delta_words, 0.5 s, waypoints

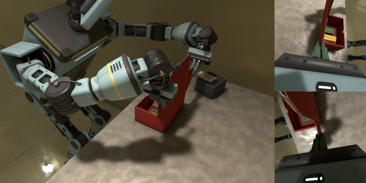R 94 539 624, 15 96 22, 83 0 -56, 2. L 257 563 873, -42 63 -65, -84 1 55, 2. Base. Camera 727, 0 61 79, 100 0 0

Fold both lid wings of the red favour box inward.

R left 14 away 15 cw 23 close 2 L left 24 away 9 ccw 24 close 2 B500500500
